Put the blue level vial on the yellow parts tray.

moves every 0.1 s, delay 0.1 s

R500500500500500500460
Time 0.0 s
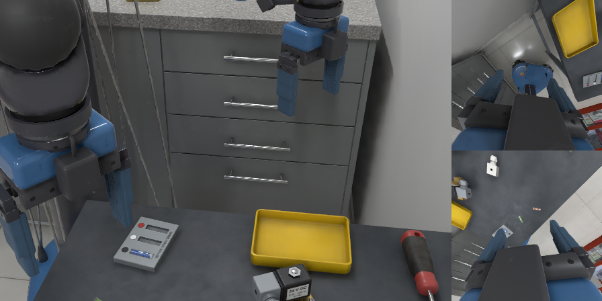C535 R464595349500600500425500434094e422560413 L534604436500600500425500434094e493569501

R501502507500497500460
R503505517500493500460
R505511529500489500500
R507515538500487500460
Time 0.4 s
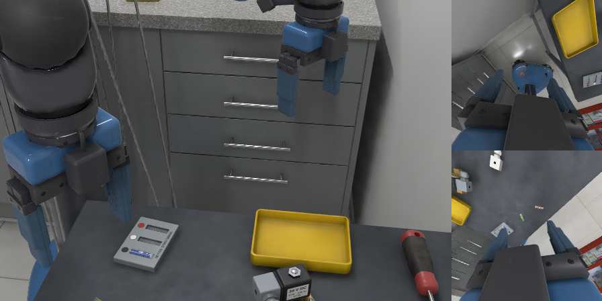C535 R464597354500600500430500429076e422561416 L534604436500600500425500434094e493569501

R508519544500487500460
R508523545500487500469
R507528543501487500500
R507532540501487500500
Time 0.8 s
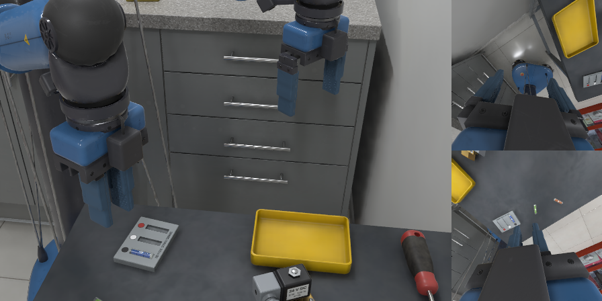C535 R468606373500600499446499416023e417567429 L534604436500600500425500434094e493569501

R506536533500487500500
R504537524500487499500
R502531514501489499500
R501522507501492500500
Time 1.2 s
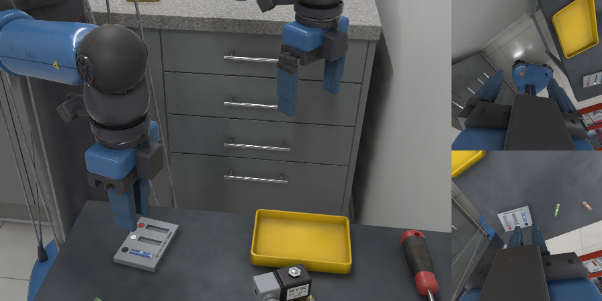C535 R470622386500600500463500407023e412571439 L534604436500600500425500434094e493569501

R500512502500495500500
R500505500
hold
hold
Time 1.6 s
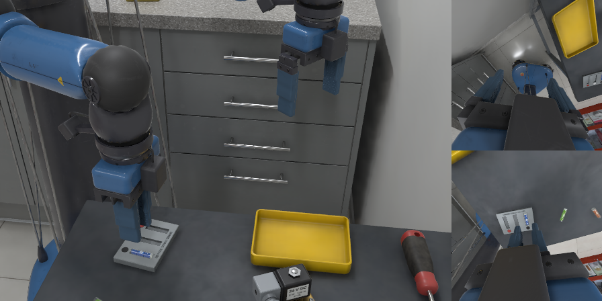C535 R470627387500600500469500405023e411571441 L534604436500600500425500434094e493569501

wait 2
R501509500
R502519500
R502521500
R501518499500500500497
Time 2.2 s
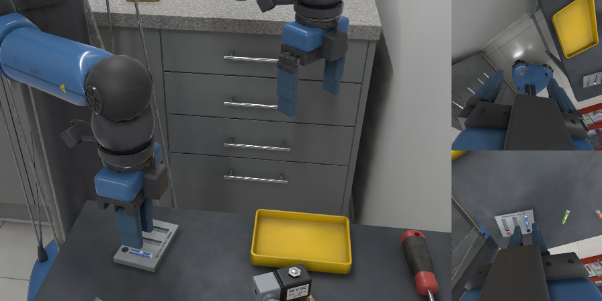C535 R471631387500600500469500405023e411571440 L534604436500600500425500434094e493569501

R500513500500500499496
R500508500
R499505500
R500502500500501500497
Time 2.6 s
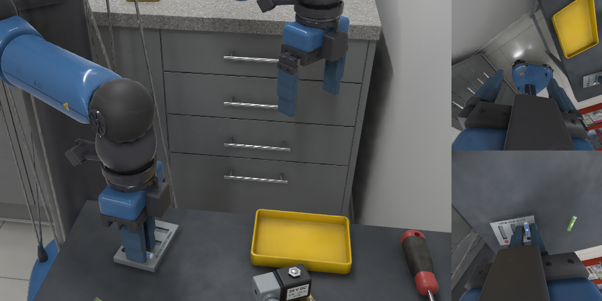C535 R471638387501600500469501405019e412571440 L534604436500600500425500434094e493569501

hold
R500500500500500500497
hold
R500500501500500500497
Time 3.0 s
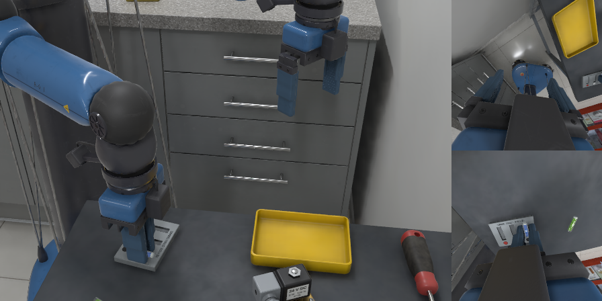C535 R471638387500600500468501405013e412571440 L534604436500600500425500434094e493569501

hold
R500500500500500500497
hold
hold
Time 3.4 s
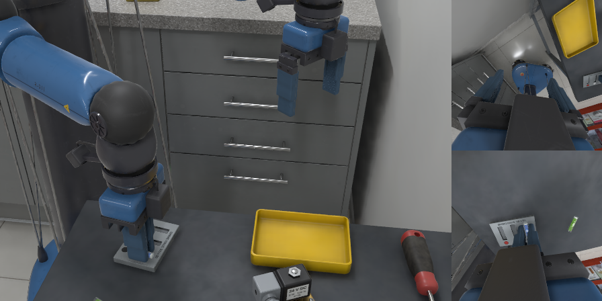C535 R471638387500600500468500405009e412571440 L534604436500600500425500434094e493569501

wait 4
R500492500
R503484501
R513479502499500500500
R524478503499500499500
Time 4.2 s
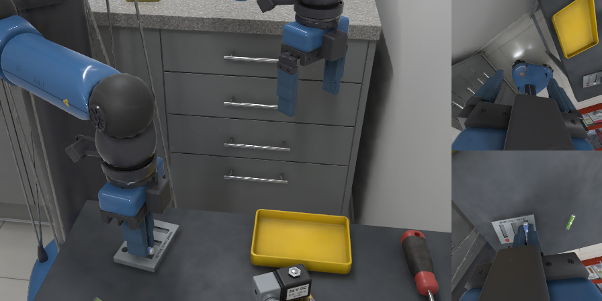C535 R472634387500600500468500405009e413571440 L534604436500600500425500434094e493569501

R537483505
R548490506500499499500
R553494506499499498500
R553497506
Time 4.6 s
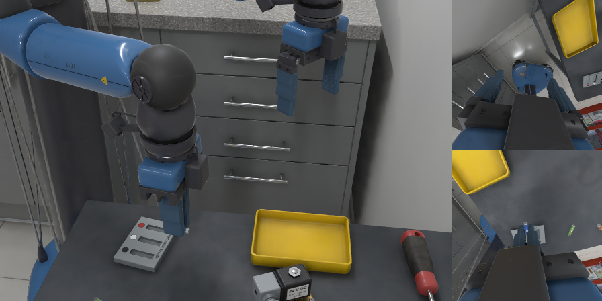C535 R490627389502600499469500405009e425567435 L534604436500600500425500434094e493569501

R552499507500500498500
R551500507500500498500
R546501506499500498500
R541501505499500498500
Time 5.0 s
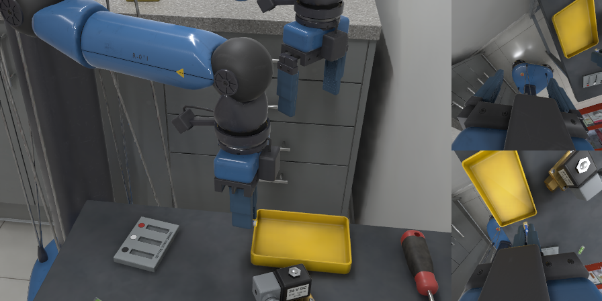C535 R513627393504600498469500405009e442557430 L534604436500600500425500434094e493569501

R531502504
R520503503500500498500
R509502501
hold
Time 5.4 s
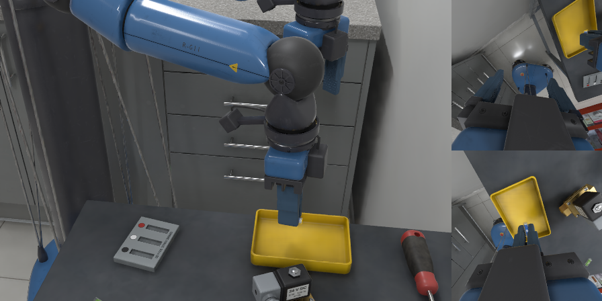C535 R525628394506600498469499405009e451551428 L534604436500600500425500434094e493569501

hold
hold
R500509500
R501518500
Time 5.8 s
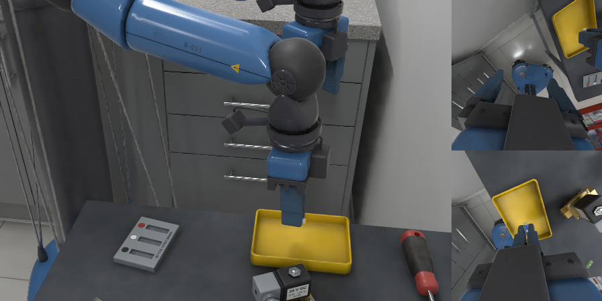C535 R525629394507600498469500405009e451551428 L534604436500600500425500434094e493569501

R501518499
R500515499
R499511500
R499507501500500500514
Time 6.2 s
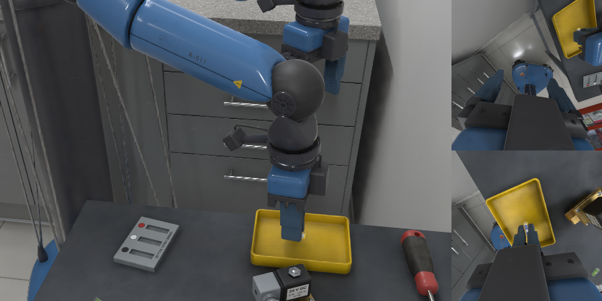C535 R525637394506600498469500405009e455547426 L534604436500600500425500434094e493569501

R500503500
hold
R500500500
hold
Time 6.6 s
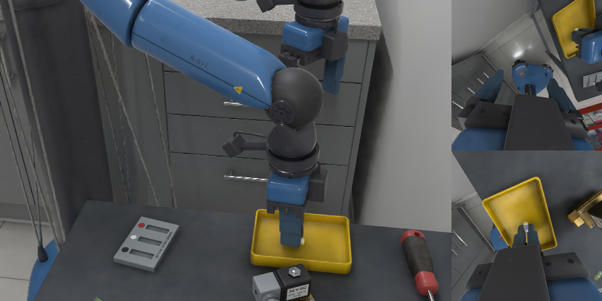C535 R525638394506600498469500405021e456546426 L534604436500600500425500434094e493569501

hold
hold
hold
R500490500
R499479500500500500540
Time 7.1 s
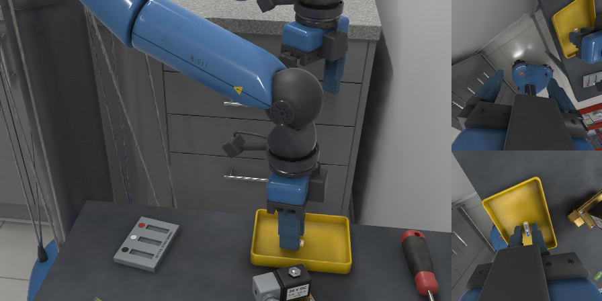C535 R525638394506600498469500405023e456546426 L534604436500600500425500434094e493569501

R498467501500500500540
R498459501500500500540
R498460501500500500540
R498468501500500501540
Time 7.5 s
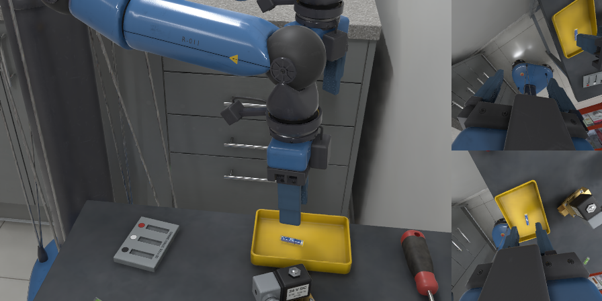C535 R525620394507600497469500405051e449553429 L534604436500600500425500434094e493569501

R499482501500500501540
R500494500500500500531
hold
hold
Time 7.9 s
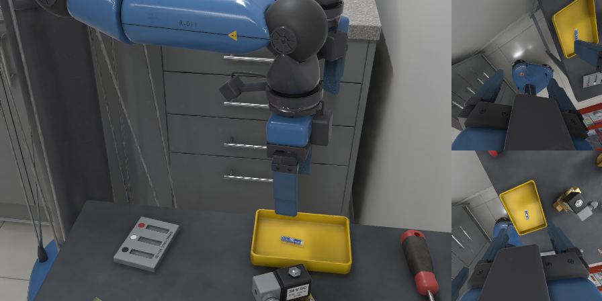C535 R524616394507600497469499405094e448554429 L534604436500600500425500434094e493569501

hold
hold
hold
hold
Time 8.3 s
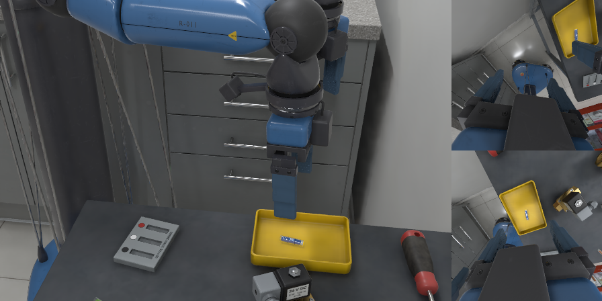C535 R524616394507600497469500405094e448553429 L534604436500600500425500434094e493569501

hold
hold
hold
hold
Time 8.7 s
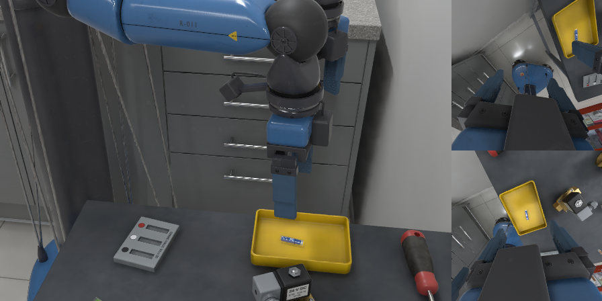C535 R524616394507600497469500405094e448553429 L534604436500600500425500434094e493569501

done
